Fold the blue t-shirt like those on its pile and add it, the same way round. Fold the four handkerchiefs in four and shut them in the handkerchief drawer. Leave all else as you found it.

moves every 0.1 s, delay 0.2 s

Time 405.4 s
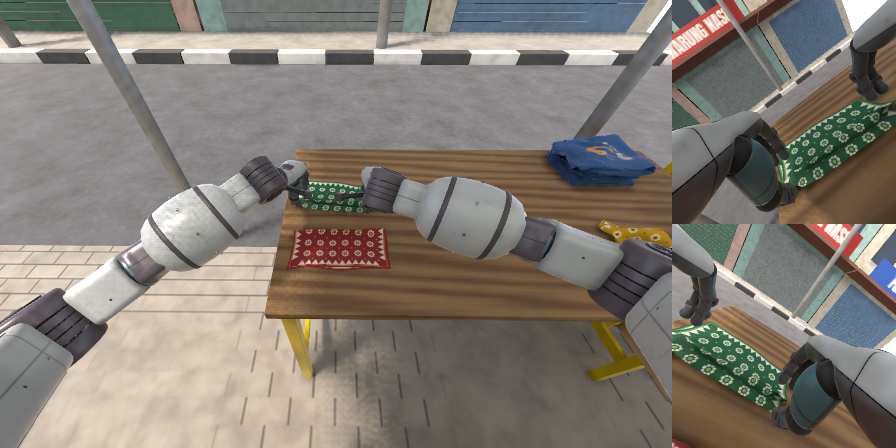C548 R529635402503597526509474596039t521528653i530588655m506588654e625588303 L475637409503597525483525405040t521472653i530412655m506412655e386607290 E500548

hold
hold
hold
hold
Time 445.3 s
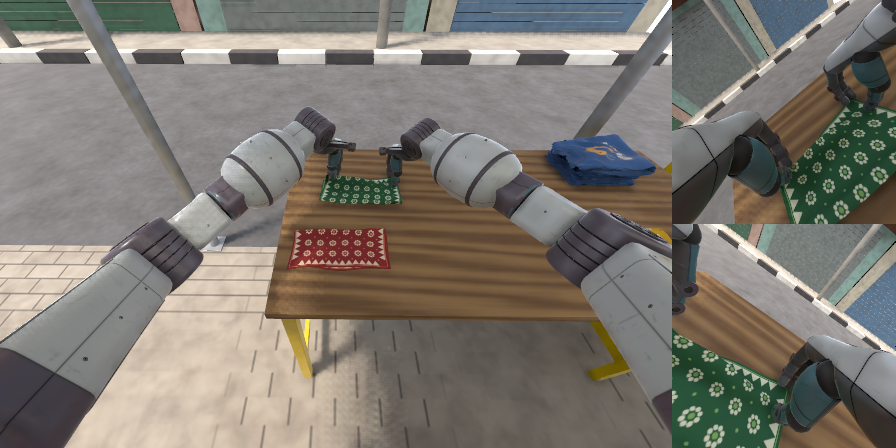C548 R555645442501600501499499600029t521533653i530583654m506583654e611584314 L501637434500600500479500402000t522447651i530430653m506433652e424595319 E500548

R500502500
R500503500
R500503500
R500504500
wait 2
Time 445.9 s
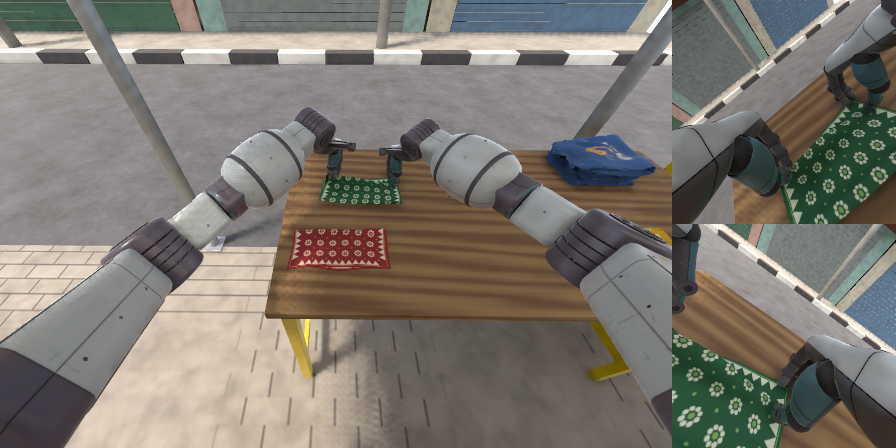C548 R555645442500600501499499600029t521533653i530583654m506583654e611585314 L501637434500600500479500402000t522447651i530430653m506433652e424595319 E500548

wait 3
Rt500501500i500501500
Rt501505499i500498499m500499499
Rt501510498i500495499m500497499
Rt501513497i500493499m500496499
R500503500t502517496i500490498m500495499
Rt502517495i499489497m500494498
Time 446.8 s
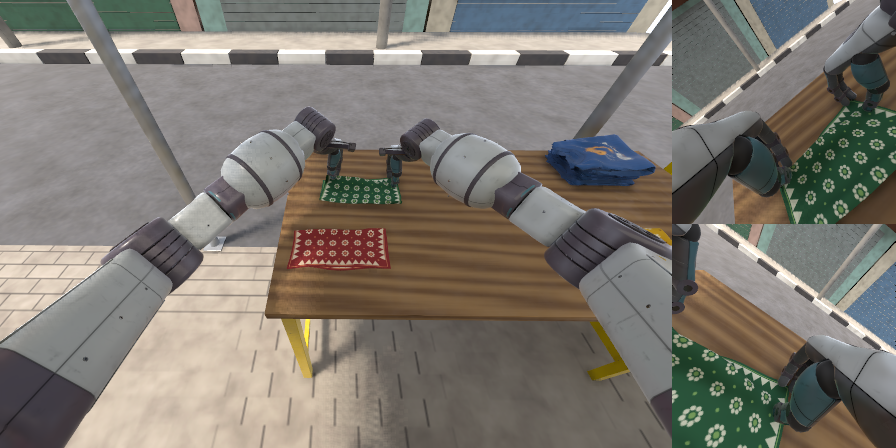C548 R555645442501600501499499600025t521536653i530581654m506582654e611585315 L502637434500600500479500402000t522447651i530430653m506433652e424596319 E500548

R500502499t501511497m500495499
R500502499t500503500i500497500
Rt500498501i500499500m500499501
R500503500t499495502i500500501
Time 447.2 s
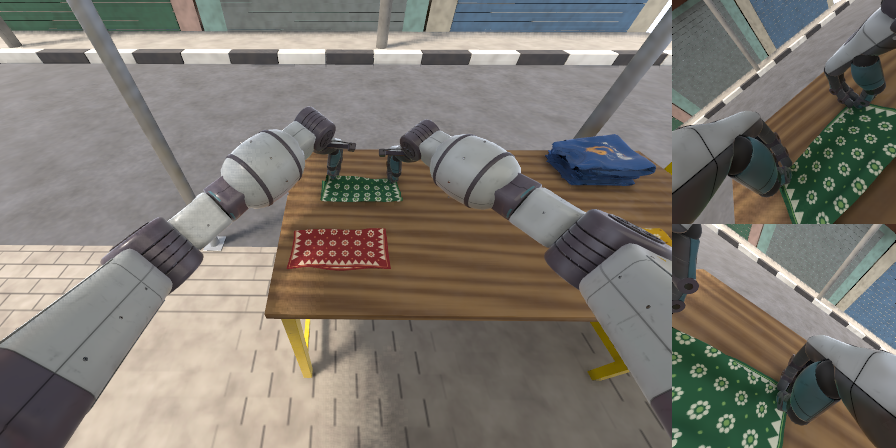C548 R555646442500600501499499600000t523553649i529572652m506575652e611585314 L501637434500600500479500402000t522447651i530430653m506433652e424595319 E500548

Rt499494502i500501501m500500501
Rt499493502i500503501m500501501
Rt499494502i500503501
Rt499494502i500504501
R501504500m500501501
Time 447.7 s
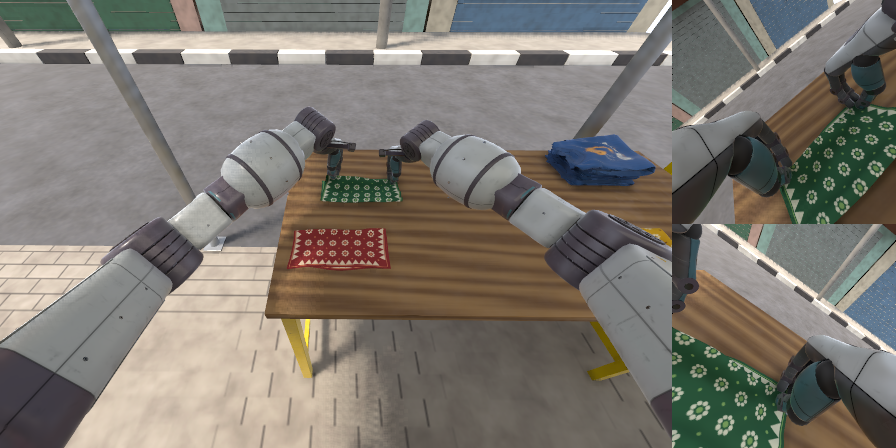C548 R555646442500600502499498600003t522549650i529571653m506574653e611585314 L501637434500600500479500402000t522447651i530430653m506433652e424596319 E500548

Rt500494502i500503501m500502501
R501504499i500501502m500500501
Rt500497501i500502500
R500504499t500502500i500499499m500498499
Rt500505499i500497499m500497499
